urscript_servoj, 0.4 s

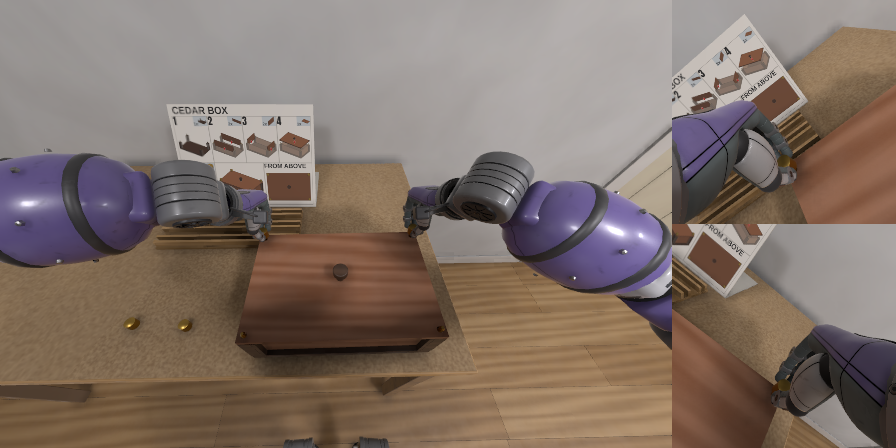R joints 69 52 -49 126 40 -84 51, 482 -169 143, 0 0 -100, 99 12 0, 12, tips 15 33 124, 21 60 125, 3 61 125, -12 55 121. L joints 106 58 -94 128 43 -72 75, 472 159 142, 0 0 -100, -100 6 0, 13, tips 14 -33 124, 20 -60 125, 4 -61 125, -13 -55 122. Torso joints 441. Base. Head 0 49. Camera 161 0 522, 66 0 -75, 0 -100 0
servoj([1.1969, 0.9118, -0.8513, 2.1975, 0.6927, -1.4582, 0.8939]) # right
rq_move(222) # right
set_thumb([0.015, 0.033, 0.124]) # right
set_index([0.021, 0.060, 0.125]) # right
set_middle([0.003, 0.061, 0.125]) # right
set_ring([-0.012, 0.055, 0.121]) # right
servoj([1.8468, 1.0155, -1.6390, 2.2421, 0.7534, -1.2485, 1.3162]) # left
rq_move(221) # left
set_thumb([0.014, -0.033, 0.124]) # left
set_index([0.020, -0.060, 0.125]) # left
set_middle([0.004, -0.061, 0.125]) # left
set_ring([-0.013, -0.055, 0.122]) # left
set_torso([0.441])
set_base([0.000, 0.000, 0.0000])
set_head([0.0002, 0.8512])

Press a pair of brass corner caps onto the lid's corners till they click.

servoj([1.1853, 0.9104, -0.8564, 2.1908, 0.6802, -1.4455, 0.8934]) # right
rq_move(255) # right
set_thumb([0.016, 0.051, 0.118]) # right
set_index([0.020, 0.048, 0.121]) # right
set_middle([0.004, 0.052, 0.122]) # right
servoj([1.8338, 1.0123, -1.6436, 2.2353, 0.7369, -1.2407, 1.3206]) # left
rq_move(254) # left
set_thumb([0.016, -0.052, 0.118]) # left
set_index([0.020, -0.047, 0.120]) # left
set_middle([0.005, -0.051, 0.121]) # left
set_ring([-0.013, -0.056, 0.122]) # left
set_head([0.0021, 0.8514])
